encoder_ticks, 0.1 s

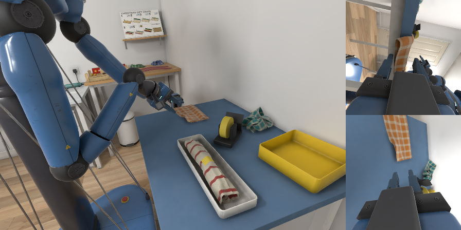R joints -33 -10 141 -7 -85 -68, 426 -19 117, 66 29 -70, 72 4 69, 29. L joints 31 29 39 77 -112 -25, 522 244 -6, 9 -99 -5, 0 -5 100, 56. Torso joints 573. Base. Camera 275 -688 397, 18 89 -42, 97 -24 -10
1667,1935,3649,1969,1078,1277,29,2397,2382,2490,2922,768,1762,56,573,0,0,2048

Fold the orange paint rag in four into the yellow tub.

1667,1934,3649,1969,1078,1277,29,2397,2374,2514,2929,764,1779,56,573,0,0,2048
